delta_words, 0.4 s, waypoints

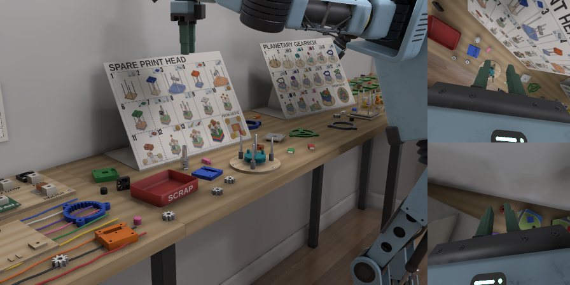R 491 308 2102, -55 82 18, 30 0 95, 22. L -68 129 1217, 0 100 1, 31 -1 95, 32. Base. Camera 429, 0 30 95, 100 0 0

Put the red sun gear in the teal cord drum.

R left 2 down 58 away 2 cw 3 L right 0
